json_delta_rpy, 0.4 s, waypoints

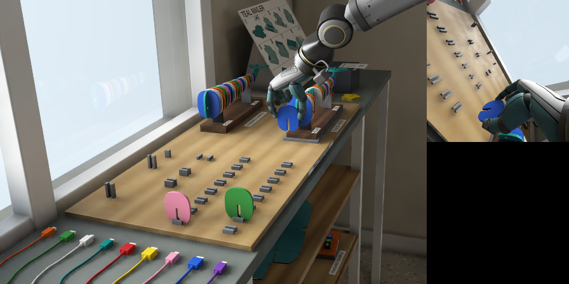R 521 -55 119, 0 -25 -97, 100 0 0, 27, tips 13 13 104, 13 65 106, 5 38 52. Base. Camera 167 987 457, 43 -84 -34, -90 -43 -6

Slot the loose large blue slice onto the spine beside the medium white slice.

{"arm": {"position": {"x": 3.0, "y": -98.4, "z": 50.0}, "rotation": {"roll": -0.1, "pitch": 0.0, "yaw": 0.2}, "grip": 0.15, "thumb": {"thumb_x": 1.1, "thumb_y": 18.7, "thumb_z": -3.2}, "index": {"index_x": 1.8, "index_y": -18.7, "index_z": -3.5}, "middle": {"middle_x": 0.0, "middle_y": -0.5, "middle_z": 0.7}}, "base": {"forward": -0.1, "left": -0.1, "turn_left": 0.0}}
